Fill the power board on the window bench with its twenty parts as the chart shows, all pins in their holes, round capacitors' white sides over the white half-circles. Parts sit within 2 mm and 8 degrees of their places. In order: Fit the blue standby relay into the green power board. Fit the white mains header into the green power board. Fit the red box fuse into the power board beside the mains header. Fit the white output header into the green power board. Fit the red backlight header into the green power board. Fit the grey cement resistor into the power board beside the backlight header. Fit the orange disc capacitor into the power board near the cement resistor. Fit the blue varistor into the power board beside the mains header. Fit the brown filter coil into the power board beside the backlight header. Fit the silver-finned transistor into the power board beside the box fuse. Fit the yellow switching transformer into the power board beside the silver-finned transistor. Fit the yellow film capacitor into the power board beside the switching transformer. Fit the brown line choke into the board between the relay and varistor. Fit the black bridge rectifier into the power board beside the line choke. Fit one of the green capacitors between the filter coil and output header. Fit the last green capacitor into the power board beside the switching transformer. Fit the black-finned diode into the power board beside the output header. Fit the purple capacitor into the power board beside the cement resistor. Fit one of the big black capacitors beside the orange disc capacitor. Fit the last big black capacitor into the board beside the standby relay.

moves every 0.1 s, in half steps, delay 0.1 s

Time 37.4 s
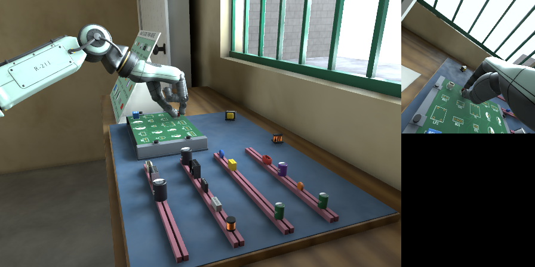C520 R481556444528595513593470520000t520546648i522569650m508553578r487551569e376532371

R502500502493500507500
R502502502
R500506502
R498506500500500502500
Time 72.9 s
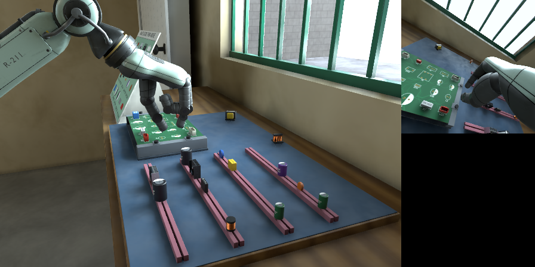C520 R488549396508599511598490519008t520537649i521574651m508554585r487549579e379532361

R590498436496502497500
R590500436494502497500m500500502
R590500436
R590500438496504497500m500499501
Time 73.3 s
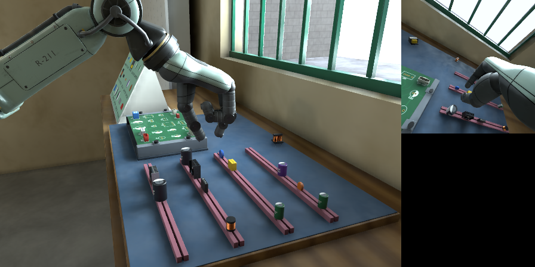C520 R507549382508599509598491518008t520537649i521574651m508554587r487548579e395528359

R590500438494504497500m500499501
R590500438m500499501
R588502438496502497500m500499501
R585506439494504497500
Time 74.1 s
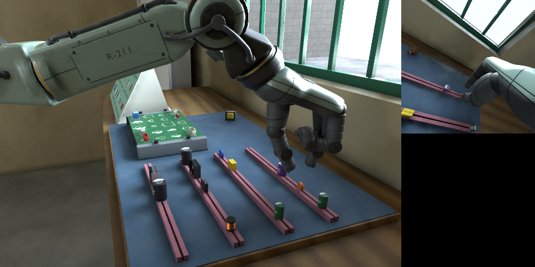C520 R540554359509600504598491515007t520537649i521574651m508553590r487548579e421513352

R502522500498500498500
hold
hold
hold
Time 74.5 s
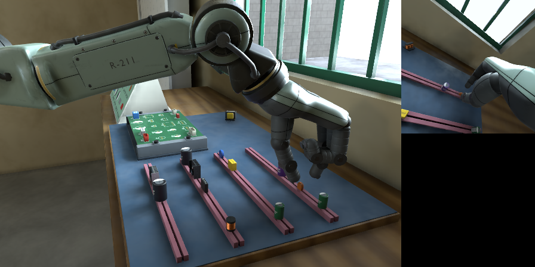C520 R540557359509600503598490515007t520537649i521574651m508553590r487548579e421513352

R500506500t500501500
R498514500t500502500i500499500
R498518500
R498516500t500502500i501497500
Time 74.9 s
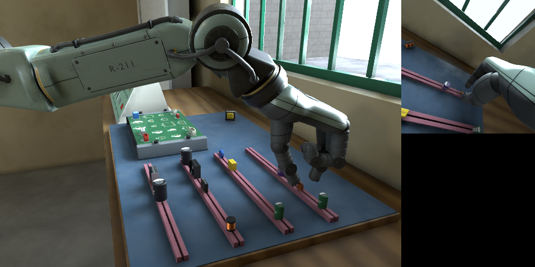C520 R540560359509599503598490515005t520539649i521574651m508553590r487548579e420513352

R500514500t500502499
R500510500t500506498i501493498m500500498r500500498
Rt499500500i500499500m500499500r500500501
Rt500502500i500496499m500500499r500500499
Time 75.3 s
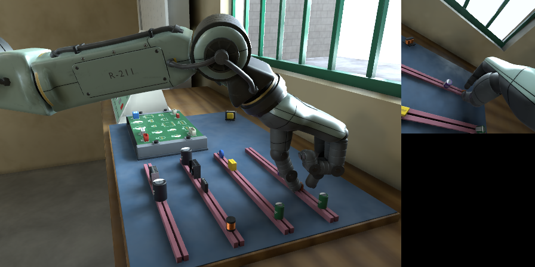C520 R540562359509599503598490515000t520543648i522568649m508553589r487548579e420514352

Rt500497501i500501501m500500501r500500501
Rt500502500i500497500
Rt500504500i500497500
Ri500495500
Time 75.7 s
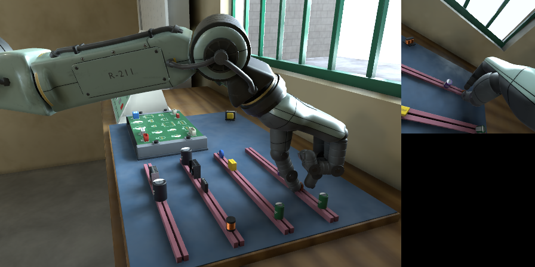C520 R540562359509599503598490515000t520543648i522567650m508553589r487548579e420514352

Rt500504500i501496500
Rt500501499i500498499
Rt501505498i501495497m500500497r500500498
Ri501495498m500500496r500500496
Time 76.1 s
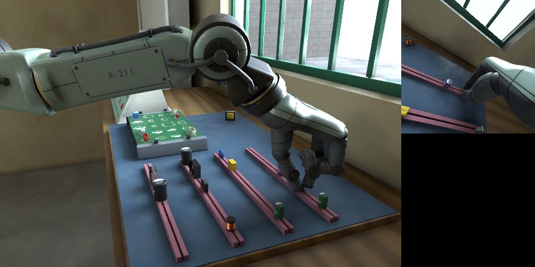C520 R540562359509599503598490515000t520544648i522565650m508553589r487548579e420514352

Rt501506499
Rm500500496r500500496
Rm500500496r500500497
Rm500500496r500500497
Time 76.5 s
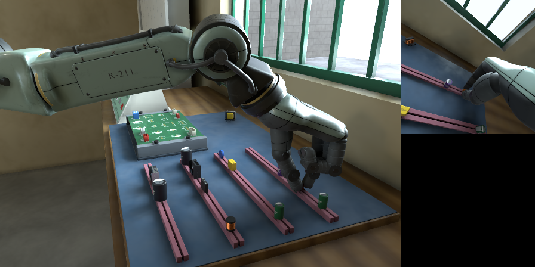C520 R540562359509599503598490515000t520545648i522565650m508553583r487549574e420514352

Rm500500496r500501497
hold
Rm500501497r500501498
R500496500
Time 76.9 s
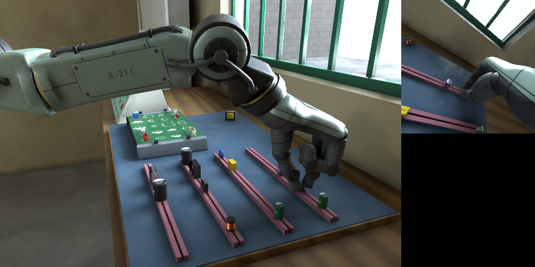C520 R540562359509599503598490515000t520545649i522565650m508553579r487550571e420514352

R498480502r500501498
R493462507
R474452527
R451454548
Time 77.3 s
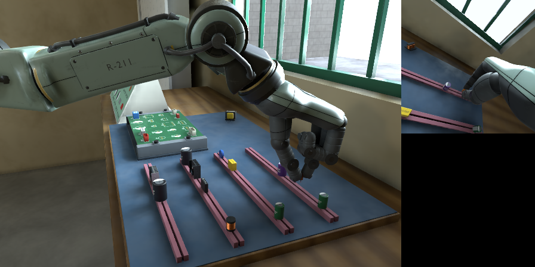C520 R538554361510599503598490515000t520545649i522565650m508554578r487551569e418515353

R434470563
R427488570500498502500
R425498574
R425502574
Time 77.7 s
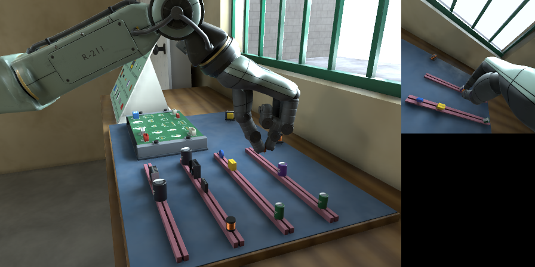C520 R522550376510599503598490516000t520545649i522565650m508554578r487551569e406523359

R425502574500498500500
R425502574
R423502574502498502500
R425502574502498502500
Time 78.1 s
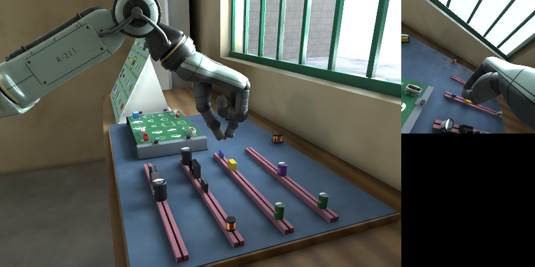C520 R506550392511599504598489517000t520545649i522565650m508554578r487551569e393528363

R425502574
R425502574500498502500
R425500572
R425500572502498500500
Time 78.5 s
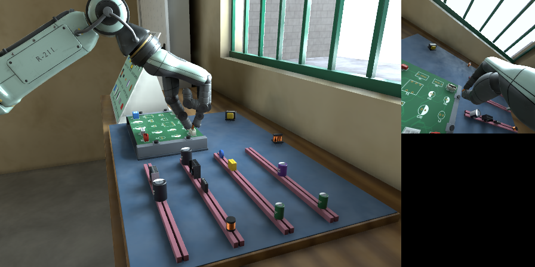C520 R489550408510599503598489517000t520545649i522565650m508554578r487551569e382531366

R427502572502496500500
R428504568
R437508560
R451512550
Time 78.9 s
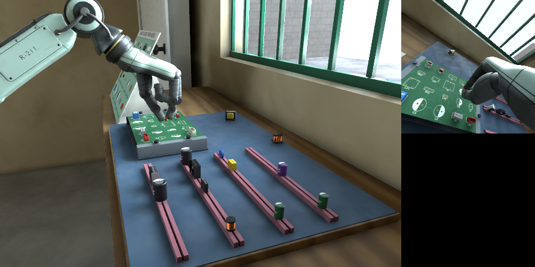C520 R474551423511599504598489519000t520545649i522565650m508554578r487551569e374533366

R469518534
R483522518
R493516505
hold
